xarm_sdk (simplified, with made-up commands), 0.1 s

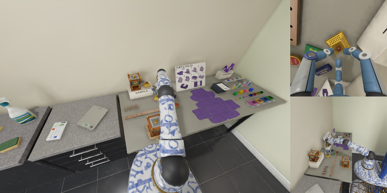R 691 -204 77, 7 -2 -100, 99 -9 7, 29, tips 0 -23 147, 19 11 146, -19 11 146. Base. Camera 19 129 760, 68 -19 -70, -27 -96 0
arm.set_servo_cartesian([690.8, -203.9, 77.0, 175.9, 0.7, 84.8])
arm.set_gripper_position(172)
arm.move_thumb(0.0, -22.6, 146.6)
arm.move_index(19.3, 10.9, 146.0)
arm.move_middle(-19.4, 11.1, 146.3)
base.move(0.0, 0.0, 0.0)

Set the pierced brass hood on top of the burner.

arm.set_servo_cartesian([691.4, -203.8, 74.6, 175.6, 0.8, 84.7])
arm.move_thumb(0.0, -22.0, 146.0)
arm.move_index(19.0, 11.0, 145.7)
arm.move_middle(-18.8, 10.9, 146.0)
